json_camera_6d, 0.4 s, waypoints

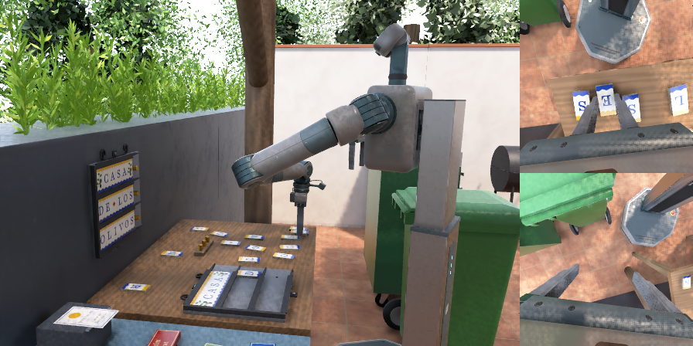R 479 -38 2079, -2 98 18, -56 14 -82, 128. L 167 238 1746, -2 98 18, -14 18 -97, 37. Base. Camera 1367, 1 -98 -18
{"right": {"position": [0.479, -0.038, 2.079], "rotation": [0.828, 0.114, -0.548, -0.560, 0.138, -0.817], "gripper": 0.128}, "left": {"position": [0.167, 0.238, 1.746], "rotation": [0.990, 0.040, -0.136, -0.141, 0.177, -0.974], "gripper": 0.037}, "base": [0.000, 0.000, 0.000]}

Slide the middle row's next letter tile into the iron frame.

{"right": {"position": [0.479, -0.038, 2.079], "rotation": [0.828, 0.115, -0.548, -0.560, 0.139, -0.817], "gripper": 0.128}, "left": {"position": [0.137, 0.217, 1.682], "rotation": [0.990, 0.039, -0.137, -0.141, 0.175, -0.974], "gripper": 0.027}, "base": [0.000, 0.000, 0.000]}
